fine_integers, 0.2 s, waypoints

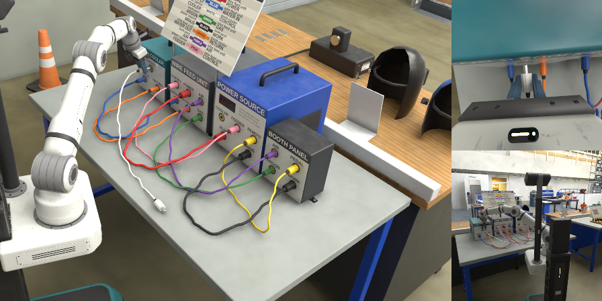R 483 637 142, 33 11 -94, 34 -94 0, 21. Base. Camera 35 -1289 1162, 33 74 -59, 93 -36 7
48283,63716,14201,-29925,-5209,-5371,2135,0,0,0

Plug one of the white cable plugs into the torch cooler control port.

48982,63954,14171,-29926,-5203,-5376,8,-2,3,1
